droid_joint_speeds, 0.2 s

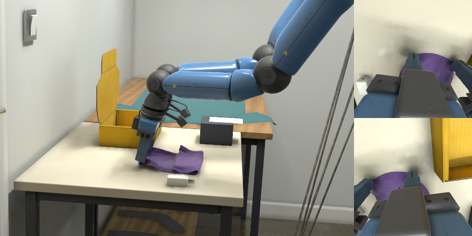R joints -16 24 62 -1 -74 17, 609 -66 32, 22 5 -97, 0 -100 -5, 2. L joints -16 24 62 -1 -74 17, 608 66 32, 21 -4 -98, 0 -100 4, 2. Torso joints 758. Base. Camera 336 1684 510, 10 -97 -21, -99 -12 4

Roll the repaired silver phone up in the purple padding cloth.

[-0.11, -0.51, 0.92, -0.16, -0.10, 0.11, 0.98, -0.12, -0.52, 0.92, -0.16, -0.08, 0.17, 0.99, 0.001, 0.000, 0.000, 0.00]
